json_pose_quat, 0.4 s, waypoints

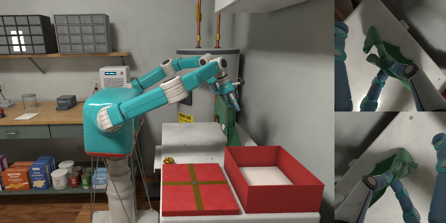R 638 -151 235, 42 1 -91, -91 0 -42, 0, tips 0 -4 124, 75 0 122, 0 9 124, -76 0 122. L 635 132 238, 42 -1 -91, 91 2 42, 0, tips 0 3 124, 75 0 122, 0 -9 124, -75 0 122. Base. Camera 306 -1214 529, 0 96 -29, 100 -1 -2
{"right": {"position": [0.638, -0.151, 0.235], "rotation": [0.153, -0.691, 0.691, -0.148], "gripper": 0.000, "thumb": [0.000, -0.004, 0.124], "index": [0.075, 0.000, 0.122], "middle": [0.000, 0.009, 0.124], "ring": [-0.076, 0.000, 0.122]}, "left": {"position": [0.635, 0.132, 0.238], "rotation": [0.157, 0.685, 0.695, 0.150], "gripper": 0.000, "thumb": [0.000, 0.003, 0.124], "index": [0.075, 0.000, 0.122], "middle": [0.000, -0.009, 0.124], "ring": [-0.075, 0.000, 0.122]}, "base": [0.000, 0.000, 0.000]}

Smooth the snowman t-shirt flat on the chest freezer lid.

{"right": {"position": [0.596, -0.151, 0.206], "rotation": [0.060, -0.704, 0.705, -0.057], "thumb": [0.000, 0.033, 0.086], "middle": [0.000, -0.036, 0.068]}, "left": {"position": [0.592, 0.131, 0.209], "rotation": [0.062, 0.700, 0.709, 0.059], "thumb": [0.000, -0.033, 0.087], "index": [0.076, 0.000, 0.122], "middle": [0.000, 0.036, 0.067], "ring": [-0.075, 0.000, 0.121]}, "base": [0.000, 0.000, 0.001]}
